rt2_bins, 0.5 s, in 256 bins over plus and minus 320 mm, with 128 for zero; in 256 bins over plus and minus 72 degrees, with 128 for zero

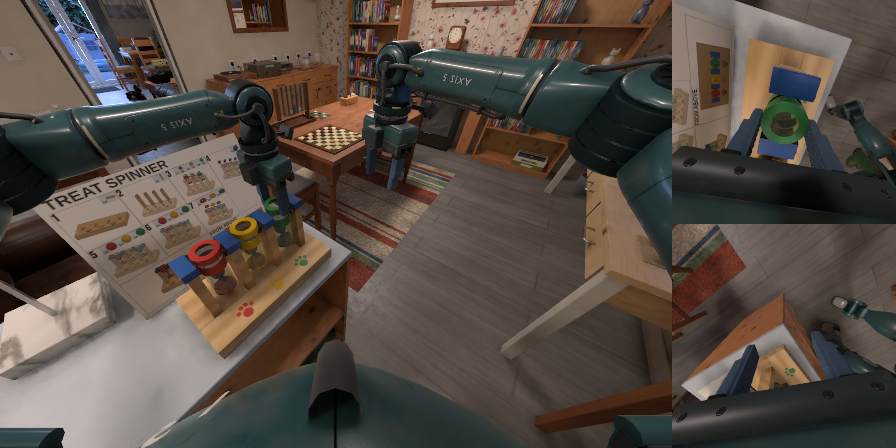R 565 -104 1082, 0 1 -100, -86 -51 0, 66. L 516 137 1038, 2 -1 -100, -62 -78 0, 52. Base. Camera 113 0 1345, 74 0 -67, 0 -100 0

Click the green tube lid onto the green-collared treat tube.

0 128 128 128 128 128 128 101 128 128 125 128 128 128 156 128 128 128
